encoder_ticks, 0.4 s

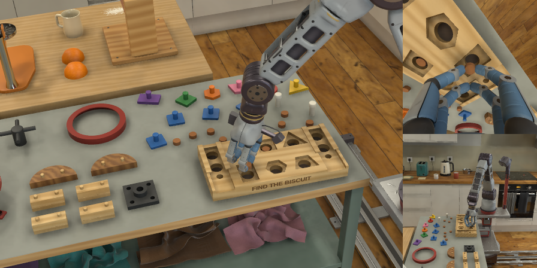R joints 28 19 124 -6 27 -69, 705 -233 67, 13 -12 -98, 69 72 0, 16, tips 18 -15 147, 18 17 147, -18 6 143, -18 -7 143. Torso joints 383. Base. Camera 1068 931 1126, -17 -76 -62, -97 26 -5
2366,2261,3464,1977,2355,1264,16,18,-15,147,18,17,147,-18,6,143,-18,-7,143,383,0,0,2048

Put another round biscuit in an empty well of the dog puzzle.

2359,2266,3468,1977,2348,1270,1,18,-5,143,18,2,141,-18,2,141,-18,-3,141,383,0,0,2048
